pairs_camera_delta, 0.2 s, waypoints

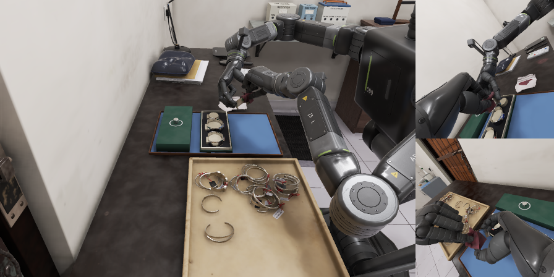R 106 -125 915, 47 85 -23, -88 42 -24, 48, tips 15 14 124, 24 77 125, 6 78 125, -10 43 56, -22 42 51. L 132 -139 883, -35 41 84, 46 86 -23, 0, tips 15 -38 125, 16 -54 126, 6 -45 63, -10 -43 56, -22 -42 51. Base. Camera 543, 2 -83 -55

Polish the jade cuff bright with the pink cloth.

R: position x=+0 y=-1 z=-1 rotation rx=+2.8 ry=+4.9 rz=-1.0 grip=-15 thumb thumb_x=+1 thumb_y=+18 thumb_z=-3 index index_x=-1 index_y=-9 index_z=-1 middle middle_x=+0 middle_y=-10 middle_z=-2 ring ring_x=+0 ring_y=+0 ring_z=+0 little little_x=+0 little_y=+0 little_z=+0 | L: position x=-1 y=+2 z=+3 rotation rx=+0.0 ry=-0.1 rz=+0.1 thumb thumb_x=+1 thumb_y=-21 thumb_z=-8 index index_x=+4 index_y=+21 index_z=-9 middle middle_x=+0 middle_y=+0 middle_z=+0 ring ring_x=+0 ring_y=+0 ring_z=+0 little little_x=+0 little_y=+0 little_z=+0 | base forward=+0 left=+0 turn_left=+0.0
